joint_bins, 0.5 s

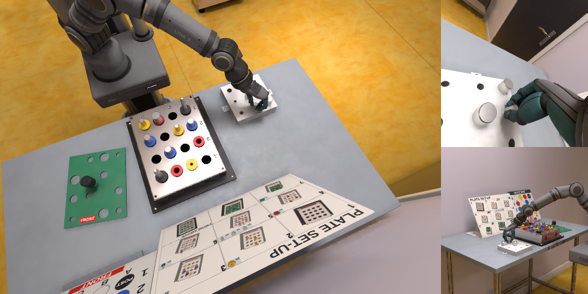R joints -36 37 12 83 -18 25 14, 457 417 36, 0 0 -100, 72 69 0, 7, tips 13 29 105, 18 48 106, 3 50 106. Torso joints 493. Base. Camera 786 159 660, -35 13 -93, 39 92 -1

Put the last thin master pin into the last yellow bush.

143 106 134 127 138 150 119 0 128 128 128 128 128 128 129 127 127 128 128 128 128
